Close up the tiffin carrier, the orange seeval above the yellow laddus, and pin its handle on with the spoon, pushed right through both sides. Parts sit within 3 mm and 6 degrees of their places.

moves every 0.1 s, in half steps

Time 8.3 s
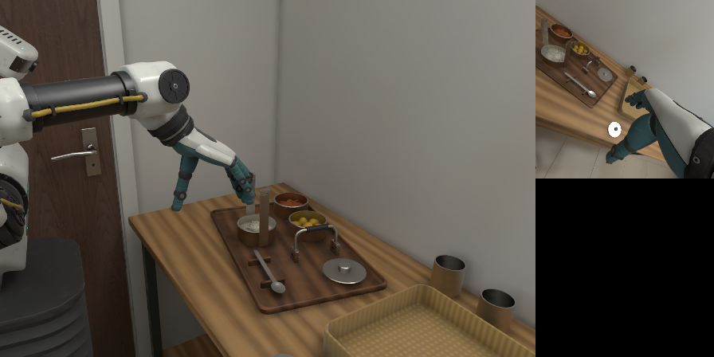C521 R476575424500600500591500542096t515488623i521606624m504606625r487607622l472604602e402530353

R496496501
R496492501
R496484501e501494496
R496472501e499478496
R496460501499500498500e496462495
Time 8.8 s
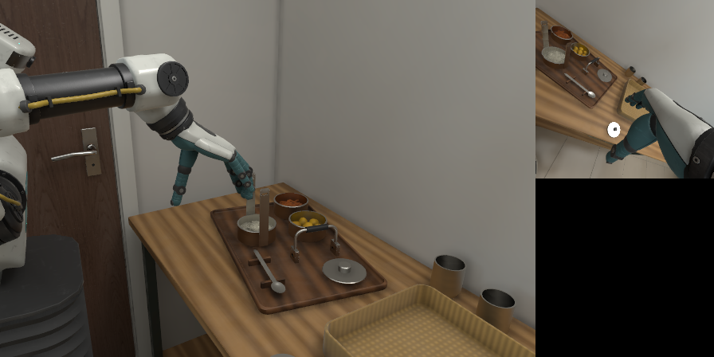C521 R475572423500600501591500542096t515488623i521606624m504606625r487607622l472604602e402528353

R494452502e495452497
R496444501e494446500
R496440501e492444502
R499446503e496448499
R499452503e497452499
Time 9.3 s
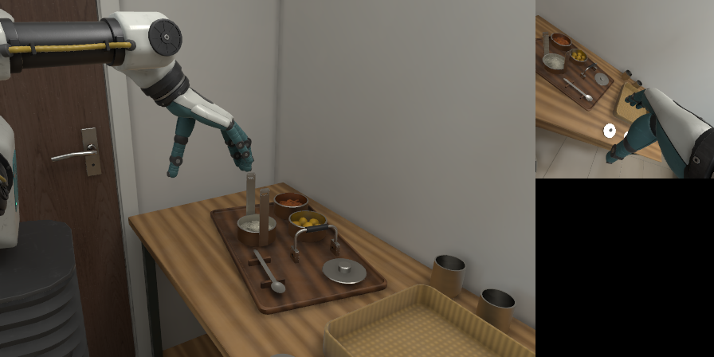C521 R475559423501600500591499542096t515488623i521606624m504606625r487607622l472604602e399513354

R499456503e499456496
R499454503e499456496
R499456503e499456496
R499452503e499454498
R499456503e499456498
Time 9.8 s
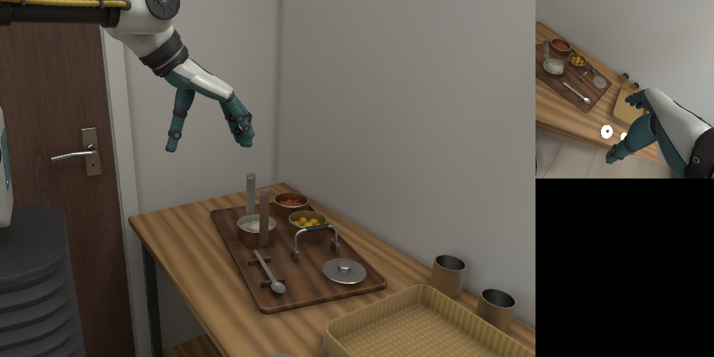C521 R475548423500600500591499542096t515488623i521606624m504606625r487607622l472604602e398501355

R499456503e501458496
R499458504e501458496
R499454504e501456497
R499456504e501458497
R501456502e501460496
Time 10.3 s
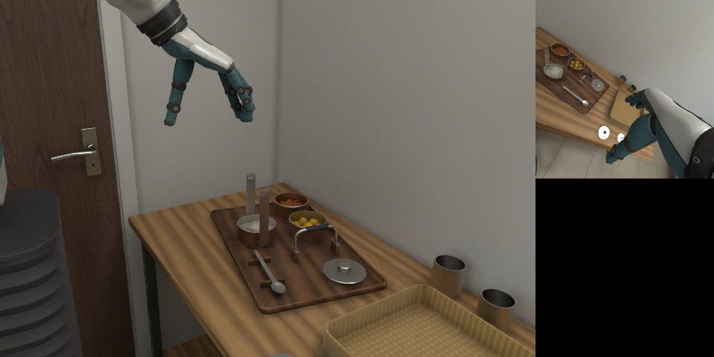C521 R475538423501600500591499542096t515488623i521606624m504606625r487607622l472604602e398488356

R501458502e503460495
R501456502e503458495
R499454504e501456497
R499456504e503458497
R499458504e503458495
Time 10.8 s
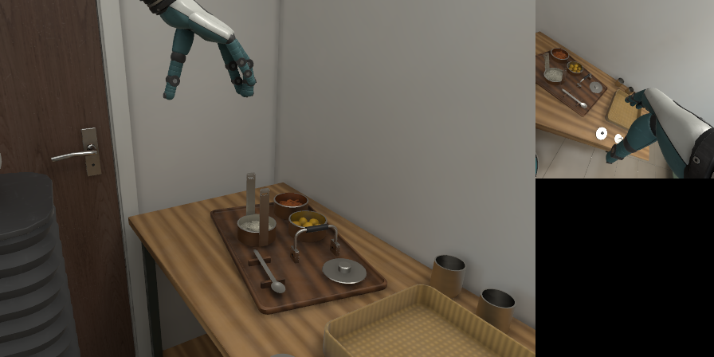C521 R475527423500600500591500542096t515488623i521606624m504606625r487607622l472604602e397476357

R499456503500500500500e503458495
R499458503e505460494
R501464502e506464494
R501476504e508474493
R499488504
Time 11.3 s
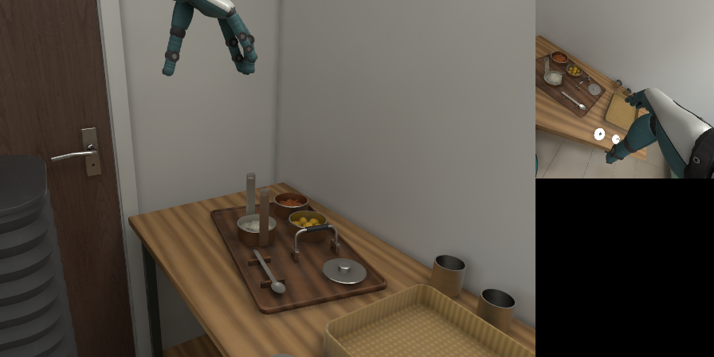C521 R475519423500600500591499542096t515488623i521606624m504606625r487607622l472604602e398466357

hold
hold
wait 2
R499494503
hold
R499496504503502501500
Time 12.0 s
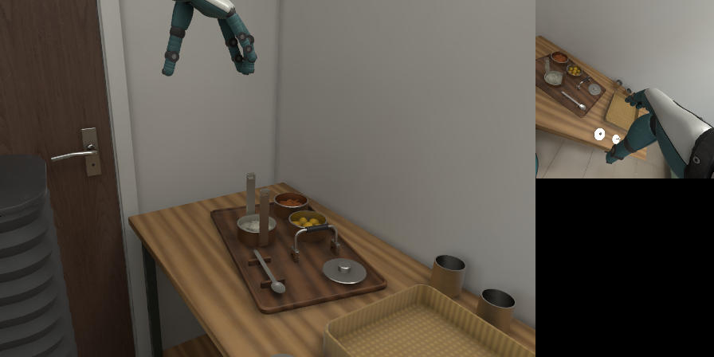C521 R475519423500600500591499542096t515488623i521606624m504606625r487607622l472604602e398465357

R499500511508504506500
R499502517516506510500
R499504523523510514500
R499506530531514518500
R499506536536518522500
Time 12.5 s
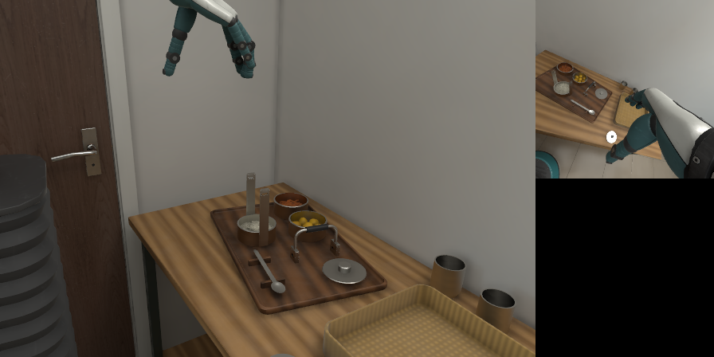C521 R475521428492598516593502536096t515488623i521606624m504606625r487607622l472604602e401468355

R500506542542522527500
R503504543548526533500
R505500544556530539500
R513496540560534546500
R520494536564540551500
